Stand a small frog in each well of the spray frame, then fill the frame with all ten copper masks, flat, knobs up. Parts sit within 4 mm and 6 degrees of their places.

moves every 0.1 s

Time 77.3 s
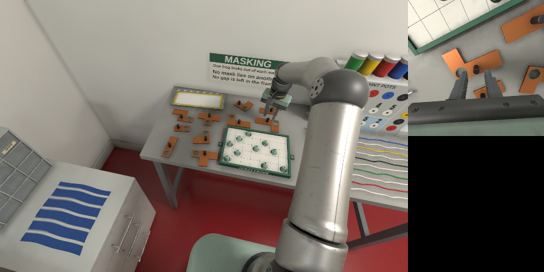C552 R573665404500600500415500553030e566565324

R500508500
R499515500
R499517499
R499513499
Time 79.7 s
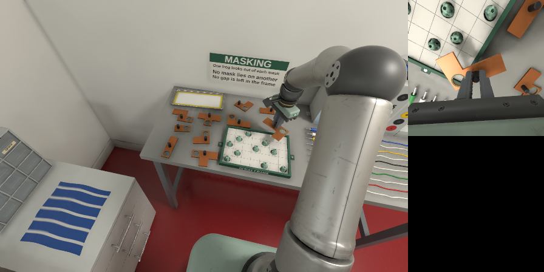C552 R575658383500600500464500593012e561547312

R501499478500518500500
R502500478500518500500
R501500478500517500500
R502500478500517500500e498489488
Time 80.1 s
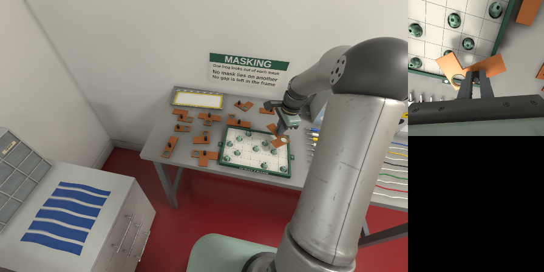C552 R575658373500600500491500600012e558541307

R501500478499518500500e498490489
R502499478499518500500
R502500478500518500500
R501500478500518500500
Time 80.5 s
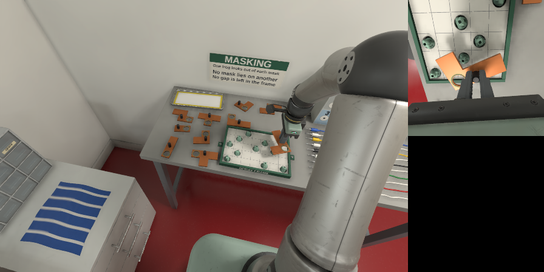C552 R576658364500600500519500598012e557537302

R501500477500518500500
R502500477500518500500
R502502478500518500500
R501504479499517500500
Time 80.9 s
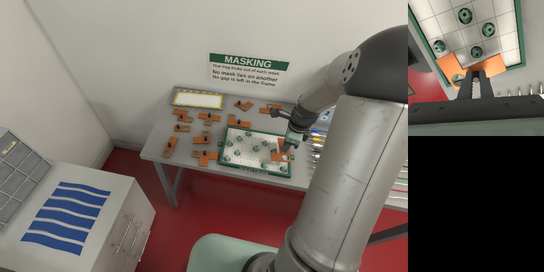C552 R577659354500600500545500589012e555533297

R501508482499512500500
R502512484500507500500
R501509491
R500503497
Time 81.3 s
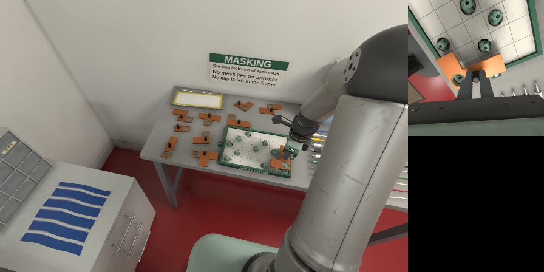C552 R577662348500600500553500585012e554533297

R500500500500500500500
hold
R500501500
R500507500
R500513500
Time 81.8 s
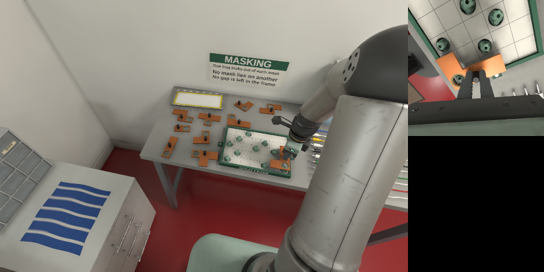C552 R578664348500600500553500585012e555534298

R500514501
R500511500
R501506498
R502502496500500500513
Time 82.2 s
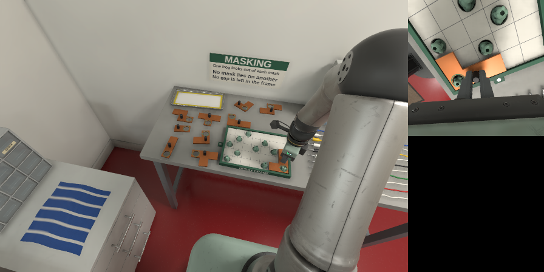C552 R578669348500600500553500585012e556536301

R502501497
hold
hold
R500496500
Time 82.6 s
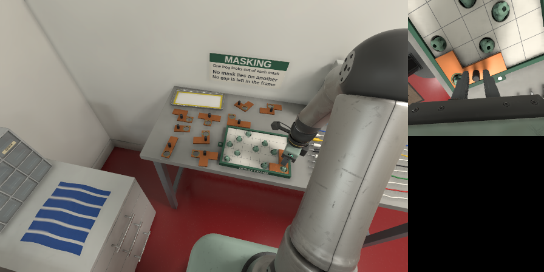C552 R578669347500600500553500585025e556536300

R500481500
R497466501500500500505
R481470506500499500500
R464483514
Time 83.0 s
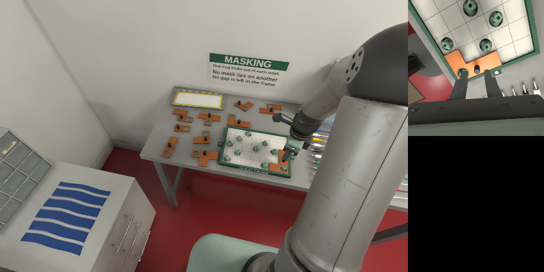C552 R575658349500600500553500585030e552531294

R454495518500498500500
R452500518
R451503518500499500500
R451503519500499500500e483506511
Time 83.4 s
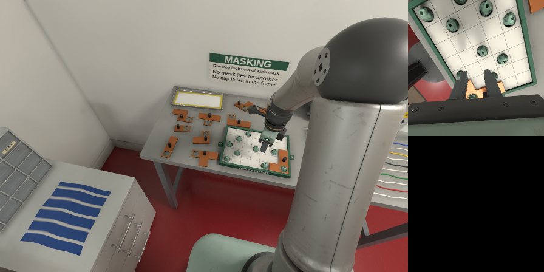C552 R554657356500600500551500586030e542532296

R451503519500498500500
R451503519
R450504518500498501500
R450503518500498501500
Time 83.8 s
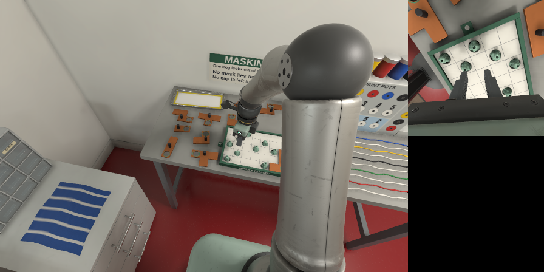C552 R532659364500600500549500587030e534535301

R451503519
R450503519500499500500
R452504519500498500500
R455507517
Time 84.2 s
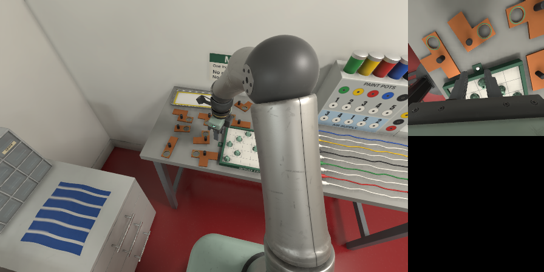C552 R510660373500600499547500588030e523541307

R467513512
R480516508501499500500
R491511504
hold
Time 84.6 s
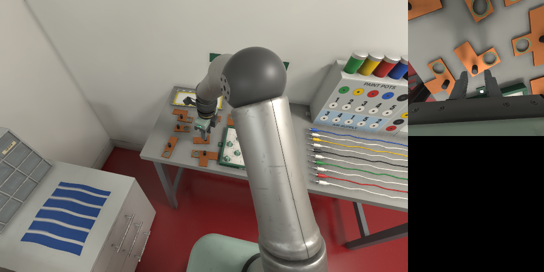C552 R500666376501600500546500589030e517547311

hold
hold
R500508500
R500515499
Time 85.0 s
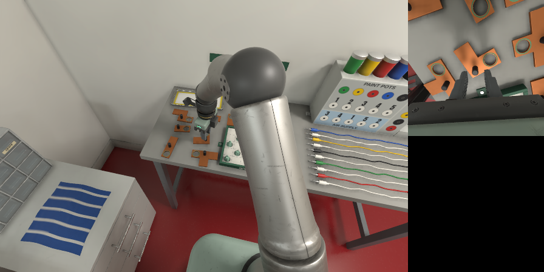C552 R500667377500600500546500589030e517548311

R500516499
R500513499
R500508500
hold
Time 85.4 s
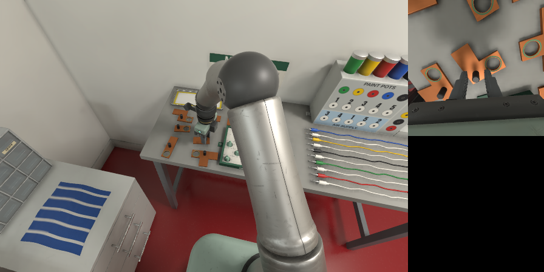C552 R500673376500600500546500589030e516550313

hold
R500500500500500500470
hold
hold
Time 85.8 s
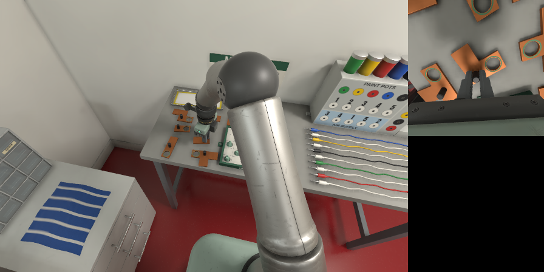C552 R500673376500600500546500589012e516550314

hold
R500497500
R500481500
R500466500500499500500
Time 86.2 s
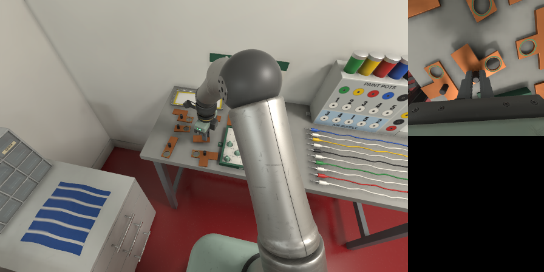C552 R500667376500600500545500589012e516549312

R503469499500492500500
R506482498500485500500e514490494
R509491497499482500500
R511494495499481500500
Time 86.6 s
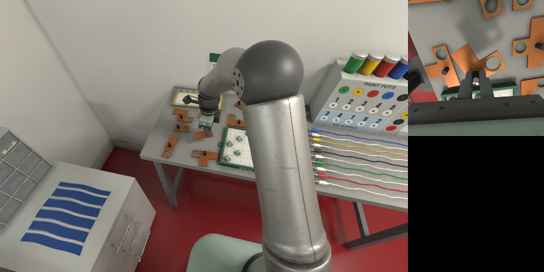C552 R503660375500600500524500597012e521543308

R511496495500481500500
R513496495500482501500
R514498494500482500500
R513499495500481500500
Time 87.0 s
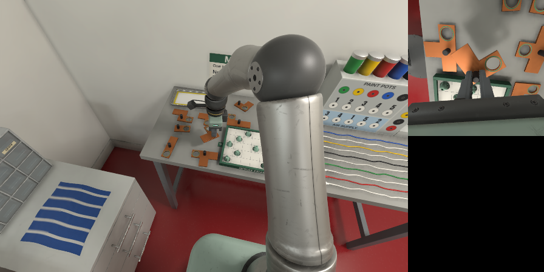C552 R508658373500600500496500600012e527541307

R512499495500481500500
R514500495500482500500
R514500494500482500500
R513500494500481500500
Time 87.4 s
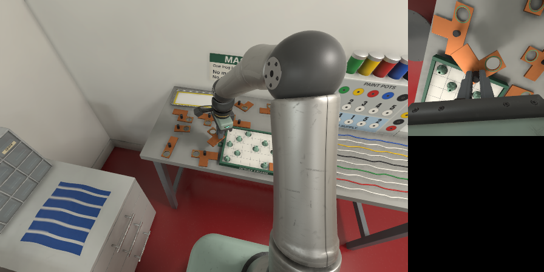C552 R514658370500600500468500595012e532539306

R513499495500481500500
R513500495499482500500
R513500495499482500500
R513500494500481500500
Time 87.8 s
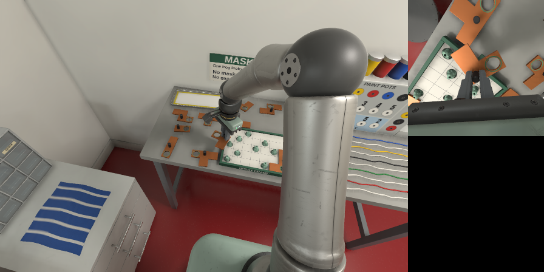C552 R520658368500600500442500581012e537538305

R514500494500481500500
R514500495500482500500
R513500495500482500500
R512499495500481500500
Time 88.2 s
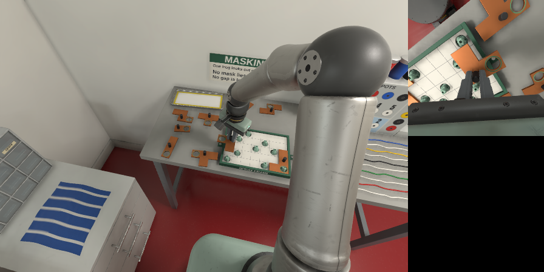C552 R526658366500600500421500561012e542536303

R513500495500481500500
R514500494500482500500
R514500494500482500500
R513500495500481500500e516499496
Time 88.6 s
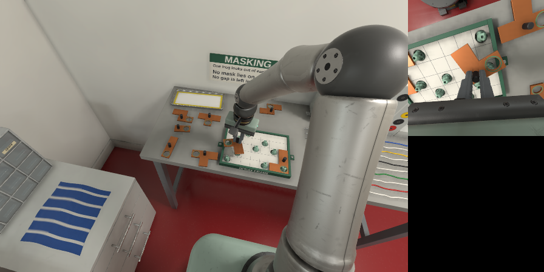C552 R532658363500600500407500536012e548535301

R513500495500481500500
R514499494499482500500
R513499494499482500500
R513500495500482500500
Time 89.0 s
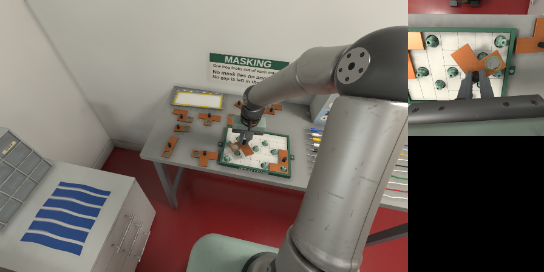C552 R538658361500600500400500509012e554535300

R514500495500482500500
R513500495500481500500
R513500494500481500500
R513500494500481500500
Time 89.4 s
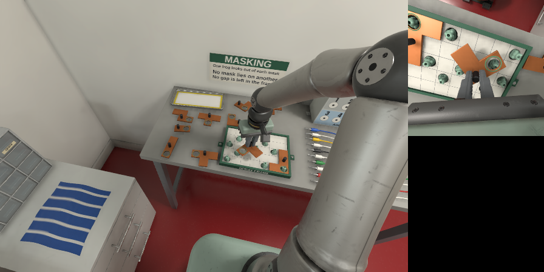C552 R544658358500600500402500480012e559534297

R513500495500482500500
R513500495500482500500
R514500495500481500500
R514500495500481500500
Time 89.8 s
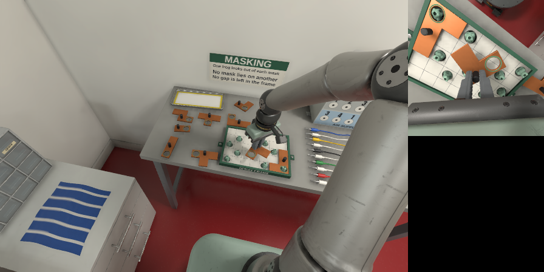C552 R550658356500600500412500453012e564534295

R513501494500482500500
R513502494500482500500
R513502495500481500500
R513504495500482500500
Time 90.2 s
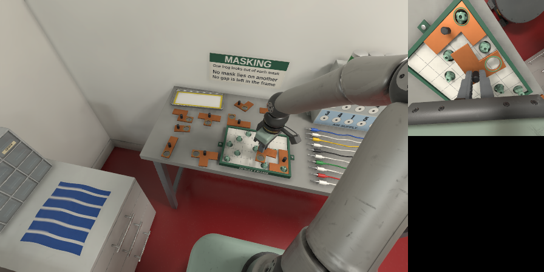C552 R556659354500600500429500430012e569535293

R512508495500487500500
R511511495500493500500
R507508497
R503503499500499500500
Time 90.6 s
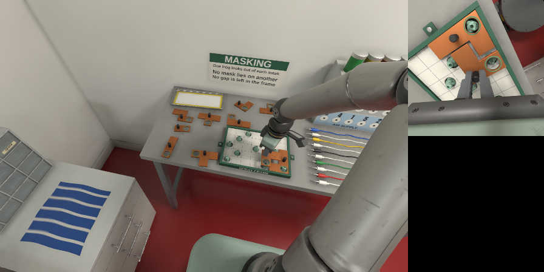C552 R560663352500600500436500423012e572536293

hold
hold
R499507501
R498514501500501500500
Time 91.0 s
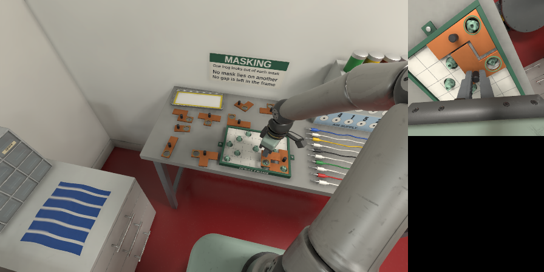C552 R559665353500600500437500423012e573537294

R499514501
R500510500
R501505498
R502503496500500500513
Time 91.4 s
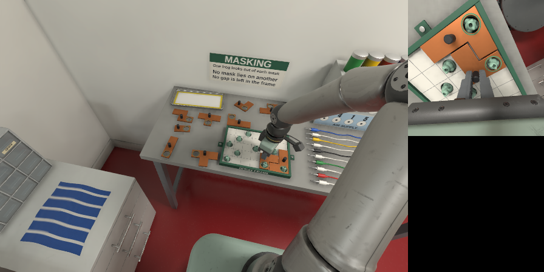C552 R559669352500600500436500423012e573539297

hold
hold
R500500499
R500497499
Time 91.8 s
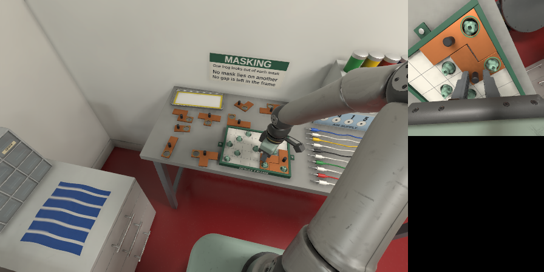C552 R560669351500600500436500423025e573539297

R500481500e500492487
R497466502500499500505e497486479
R483470507500494500500e493490489
R467483515500488500500
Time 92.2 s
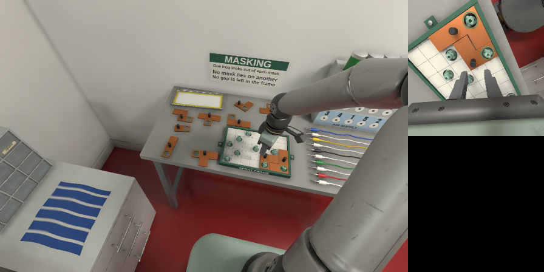C552 R555657354500600500441500419030e572535291

R458494520500485500500
R455500521500484500500
R455502522500484500500
R455502522500484500500
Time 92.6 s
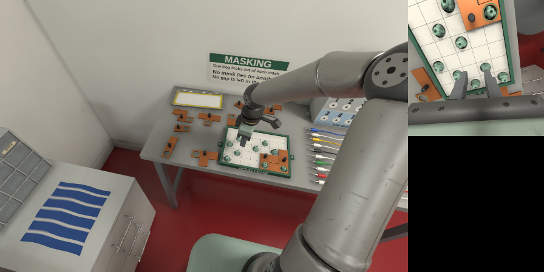C552 R535657363500600500462500407030e566538300

R455502521500485500500
R455503521500485500500
R454503521500484500500
R454503521500484500500
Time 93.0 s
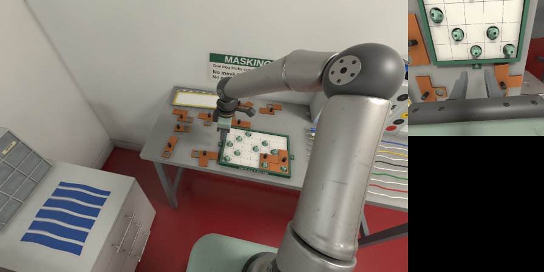C552 R515658372500600500486500401030e559546311

R454502521500485500500e483521524
R455502521501485500500
R456503521501484500500
R455502521500484500500
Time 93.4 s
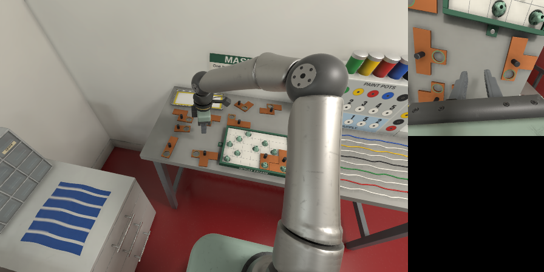C552 R495659381501600500510500400030e549556322

R455502521500485501500
R455503521500485501500
R456505521501485500500
R459508519501486500500
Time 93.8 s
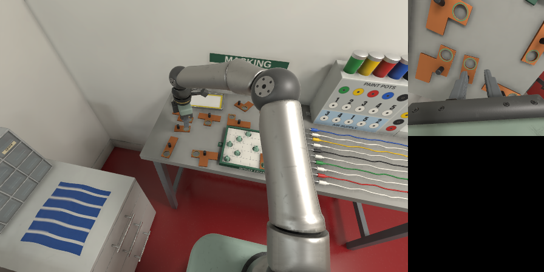C552 R475661391500600500532500405030e536568330

R470512514501490500500
R482515508500495500500
R492510504
hold
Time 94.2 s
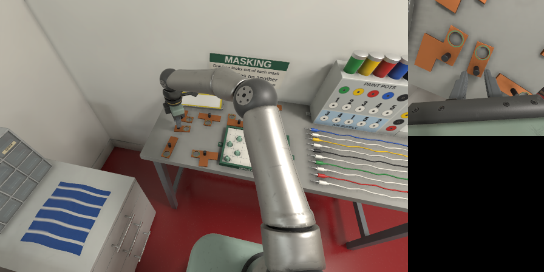C552 R468666394500600499539499408030e528577333

hold
hold
R500508500
R500515499
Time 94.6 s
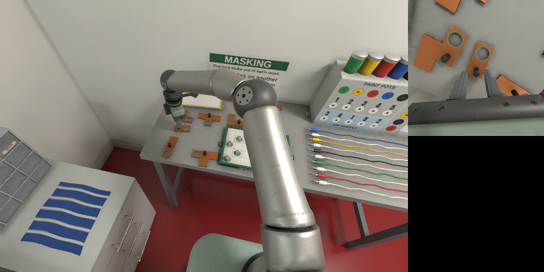C552 R468668394500600500539499408030e528577333

R500517499
R500513500
R500507500
hold
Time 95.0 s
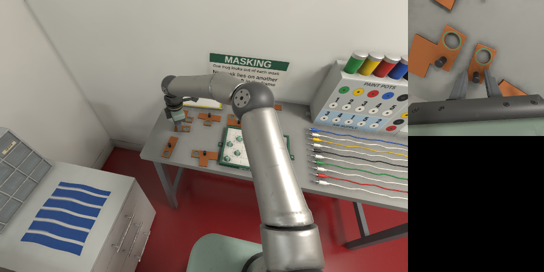C552 R468673394500600500539500408030e527580334

hold
R500500500500500500470
hold
hold
hold
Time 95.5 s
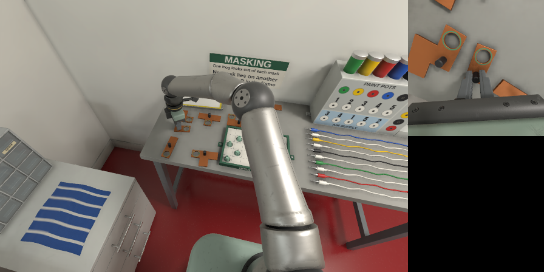C552 R468673394500600500539500408012e527580334

R500490500e504496498
R500472500e506489496
R503465498500504500500e507481493
R508473494500512500500
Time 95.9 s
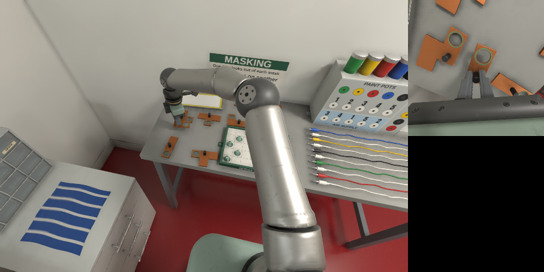C552 R469663393500600500536500407012e529575333

R514485491500517500500
R518492490500518500500
R520495488500518500500
R521498488500518500500
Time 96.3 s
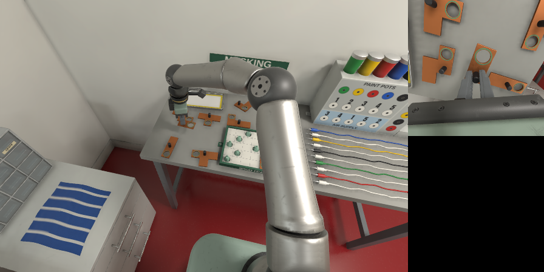C552 R476658389500600500510500401012e535566328

R520499488500518500500
R520500488499519500500
R521500487499519500500
R521500488500518500500
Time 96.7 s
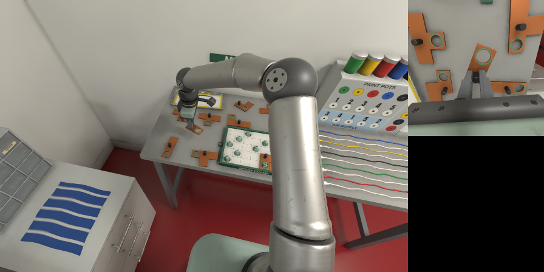C552 R485658383500600500481500402012e540558324

R520500488500518500500
R520500488500518500500
R520499487500518500500
R521499487500518500500
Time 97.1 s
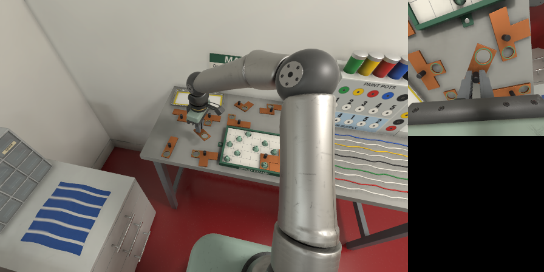C552 R494658378500600500455500411012e543551319

R521500488499518500500
R521500488499518500500
R520500488500518500500
R520500488500519499500e507489488
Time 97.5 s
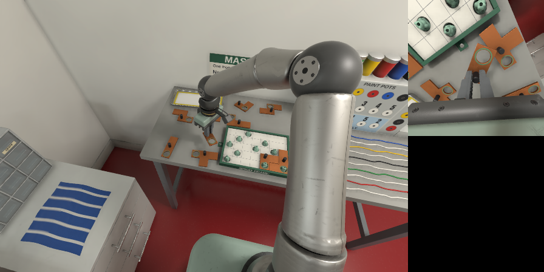C552 R503658373500600500432500427012e546546313

R520500488500518499500
R521500488500518500500
R521499487500518500500
R520500487499518500500
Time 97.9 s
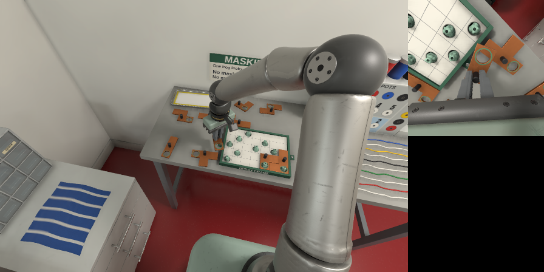C552 R512658367500600500414500449012e549541308

R520501488499518500500
R520503488500519500500
R518507489500516500500
R516511491500510500500
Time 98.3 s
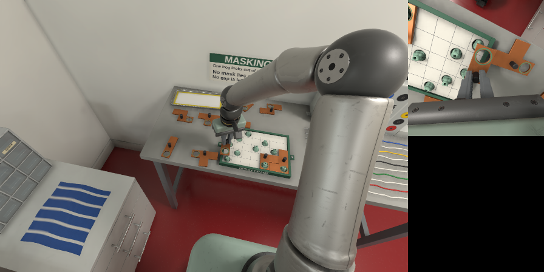C552 R521660362500600500404500473012e550538304

R511511494500505500500
R505506497
R501501499
hold
